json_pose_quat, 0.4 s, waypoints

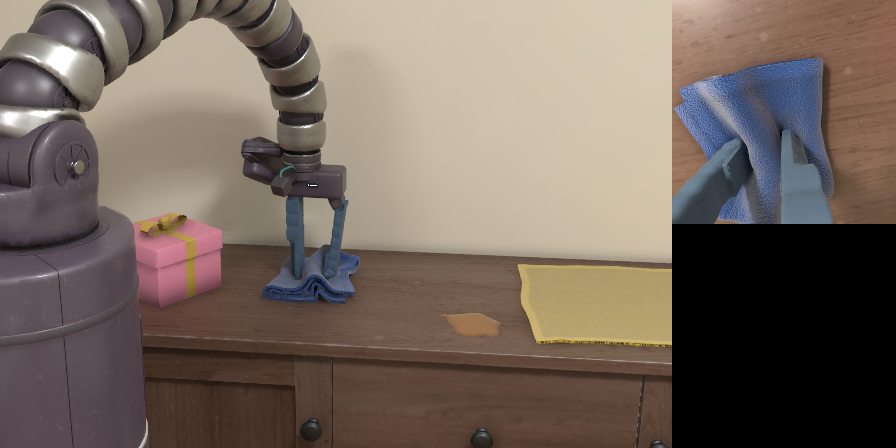R 608 267 823, 0 0 -100, -67 74 0, 35. Camera -428 -1173 1506, 58 75 -32, 79 -61 0
{"arm": {"position": [0.608, 0.267, 0.823], "rotation": [0.001, 0.358, -0.934, 0.000], "gripper": 0.035}}

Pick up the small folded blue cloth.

{"arm": {"position": [0.611, 0.263, 0.820], "rotation": [0.002, 0.355, -0.935, 0.000], "gripper": 0.012}}
